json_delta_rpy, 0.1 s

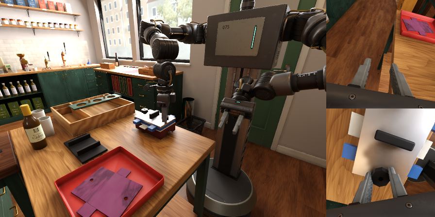R 559 -122 90, 0 0 -100, -84 -54 0, 30. L 513 138 110, 84 3 -54, 3 -100 0, 38. Camera 1011 280 382, -68 -62 -38, -67 74 -2

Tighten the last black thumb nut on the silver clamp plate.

{"right": {"rotation": {"roll": 0.0, "pitch": 0.0, "yaw": -12.0}, "grip": 0.00}}
